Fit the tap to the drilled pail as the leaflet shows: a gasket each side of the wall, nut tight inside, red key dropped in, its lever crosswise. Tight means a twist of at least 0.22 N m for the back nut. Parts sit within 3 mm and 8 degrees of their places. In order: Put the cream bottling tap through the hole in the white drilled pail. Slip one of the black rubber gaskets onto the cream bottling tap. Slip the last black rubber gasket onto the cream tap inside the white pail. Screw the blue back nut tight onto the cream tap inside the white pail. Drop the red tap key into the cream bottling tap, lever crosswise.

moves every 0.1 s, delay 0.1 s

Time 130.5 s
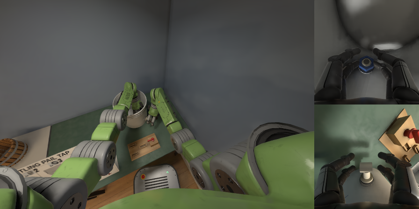C555 R490686343489598484460481410055t518464646i518535647m482536647r482463647e529629287 L467687352524589460537529588026t518521647i518479646m482477647r482523647e450608303

R497501492546500480500
R497502493546500479500
R497503494545500480500
R497504495544499481500
R497504496538499484500
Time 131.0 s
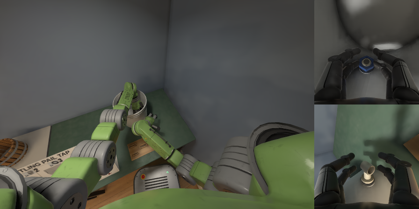C555 R489686342525574562470567432055t518464646i518535647m482536647r482465647e535641258 L467687353524589460537529588026t518521647i518479646m482477647r482523647e450608304

R498503497527499489500
R498501498516499494500
R499500498507499497500
hold
hold
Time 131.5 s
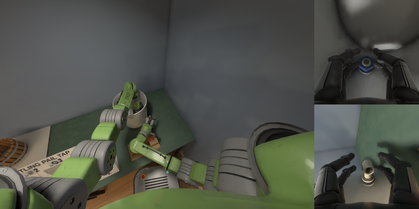C555 R489686341533543584483590460055t518464646i518535647m482536647r482465647e536643255 L467687352524589460537529588026t518521647i518479646m482477647r482523647e450608304

hold
R501501499t500505500i500495500m500495500r500506500
R501502500t500510500i500489500m500489500r500511500
Rt500512500i500488500m500488500r500513500
R500500500t500512500i500487500m500488500r500513500
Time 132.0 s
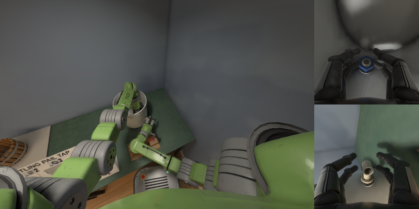C555 R489687341533543584483590460042t518471646i518529647m482530647r482471647e536644255 L467687352524589461537529588026t518521647i518479646m482477647r482523647e450608304

Rt500503500i500498499m500498499r500503499
R501499500498500501500t500506498i500490497m500490497r500510497
R501498500491500504500t500502500i500497500m500498500r500503500
R501497501483500508500t500504501i500497501m500497501r500503501
R502496502473500512500t500502501i500499501m500502501r500498501
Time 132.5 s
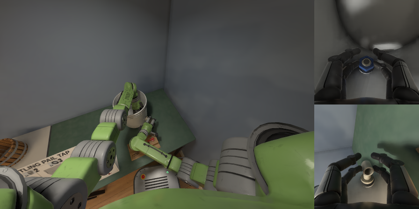C555 R489687342531553579479585452021t518481646i518518646m482522646r482481646e536643255 L467687352524589460537529588026t518521647i518479646m482477647r482523647e450608304

R503496503465500515500t500505498i500491497m500489496r500510496
R502496503461500517500t500511494i500481491m500478491r500521490
R502496504460500517500t500513494i500479490m500474489r500526489
R502496505460500518500t500509496i500486493r500524490
R502497505460500518500i500494497
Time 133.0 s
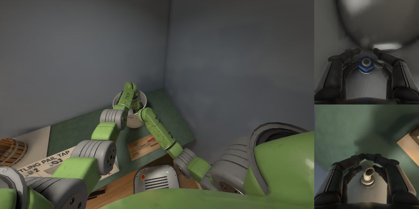C555 R490687343508596526462527412000t518491642i518503640m482521646r482481646e533639264 L467687352524589460537529588026t518521647i518479646m482477647r482523647e450608304

R502498505459500517500t500503499i500496499m500478492r500522491
R502499505460500517500t500502500i500497500m500480493r500520492 L501499498
R503500504464500516500t500501499i500498499m500481493r500519492
R503500503468500514500t500500499i500499500m500484494r500517494
R502500502475501511500t500493504i500514506m500497501r500502501 L500499498
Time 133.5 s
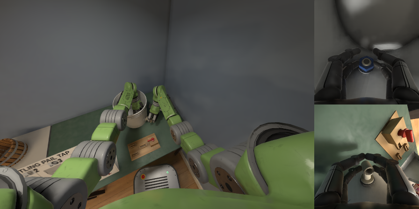C555 R490687343477586455466450421000t518490643i518503641m482520646r482481646e529625295 L467687352524589461537529588026t518521647i518479646m482477647r482523647e450608303

R501500501483501508500t500493504m500496501
R501499499491500505500m500495501
R501498498497500501500m500493499r500505499
Rr500506499
Rm500493498r500507499
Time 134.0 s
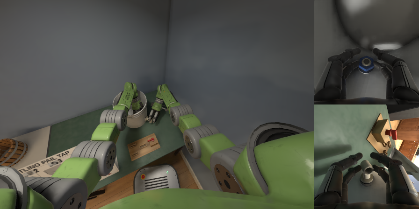C555 R490686343469570436472429435017t518483646i518517647m482520648r482479648e528614313 L467688352524589460537529588026t518521647i518479646m482477647r482523647e450608303

Rr500508498
Rm500492498
Rm500491497r500509497
Rr500509497
Rm500490497r500510497
Rr500510497
Rm500489496r500511496
hold
Rt500496500i500504500m500493496r500508496
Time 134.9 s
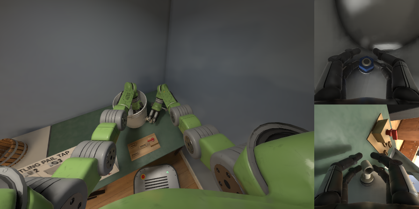C555 R490686343469571437471430435018t518483646i518517647m482520648r482480647e528614313 L467688352524589460537529588026t518521647i518479646m482477647r482523647e450608303

R501498498t500490500i500510500m500499496r500501497
R501497498t500485500i500514500m500507497r500494498
R501497499501500500500t500487500i500513500m500510498r500491498
R501497499505500499500m500511499r500490499
R500498496513500494500m500509501r500491501e502525469
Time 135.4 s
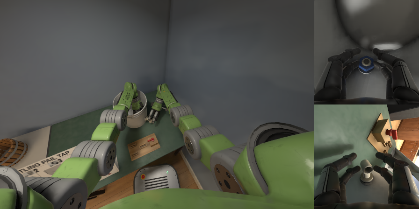C555 R490686344469572438471431434047t518468647i518531647m482527645r482474645e528614312 L467688352524589460537529588026t518521647i518479646m482477647r482523647e450608303

R499497494522500490500m500505502r500494502e501534454
R498497492531500486500e500535443 Le500500501
R497497492538499483500
R496498491543499481500
R496499492545500480500
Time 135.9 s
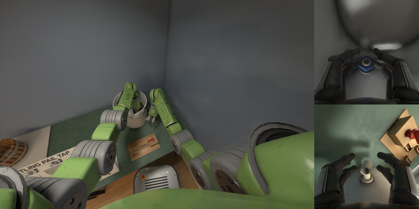C555 R490686343491599487461484409051t518466647i518533647m482533646r482466647e529631286 L467688352524589460537529588026t518521647i518479646m482477647r482523647e450609303

R497501492547501479500
R497503493547500479500
R497504493546499480500
R497505494544499481500
R497504496536499485500
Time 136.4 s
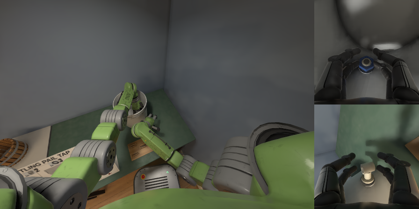C555 R490686341526571566472571435051t518466647i518533647m482533646r482466647e536642257 L467688352524589460537529588026t518521647i518479646m482477647r482523647e450608304

R497502497524499490500
R499502498513499495500
hold
R500500499
hold
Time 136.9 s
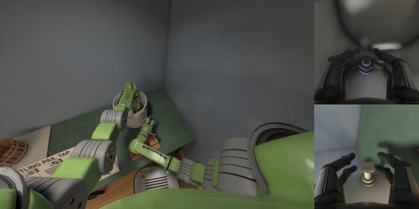C555 R489687341533543584482590460051t518466647i518533647m482533646r482466647e536644255 L467688352524589460537529588026t518521647i518479646m482477647r482523647e450608303

hold
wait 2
R500500500
hold
hold
R501501500t500502500i500498500m500499500r500502500
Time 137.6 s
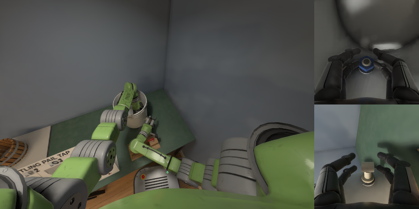C555 R489687341533543584483590460051t518466647i518533647m482533646r482466647e536644255 L467688352524589460537529588026t518521647i518479646m482477647r482523647e450608303

R501502501t500507500i500492500m500493500r500507500
R501502501t500512500i500488500m500488500r500512500
R501500501t500512500i500487500m500488500r500512500
Rt500512500i500487500m500488500r500512500
Rt500502499i500495498m500497499r500504499
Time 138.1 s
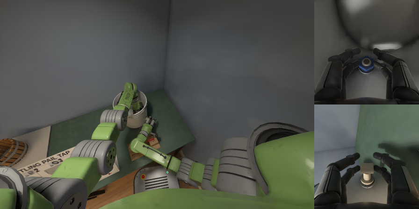C555 R489688342533543584483590460027t518479647i518522647m482522647r482478647e536645255 L467688352524589460537529588026t518521647i518479646m482477647r482523647e450609303

R500499499496500502500t500511496i500483493m500484494r500516494
R500498500491500504500t500504500i500497500m500497500r500504500
R501497501483500507500t500502501m500502501r500498501
R502497501476500510500t500497501i500503502m500500501r500502500
R502496502473500512500t500508496i500487494m500485494r500517493
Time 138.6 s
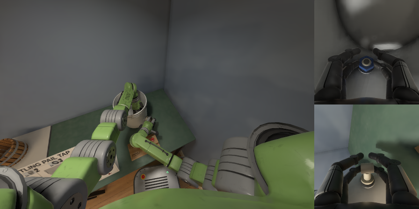C555 R489687342528561574476579444011t518486646i518513646m482518646r482483646e537644255 L467688352524589461537529588026t518521647i518479646m482477647r482523647e450608304

R502496502471500513500t500518491i500474486m500471486r500528486
R501497502470500513500t500519491i500474485m500469484r500531484
R501497503470500513500i500481490m500476488r500527486
R501496503470500513500t500511495i500485492m500482492r500519491
R501496503470500513500t500509496i500487494m500485494r500515494
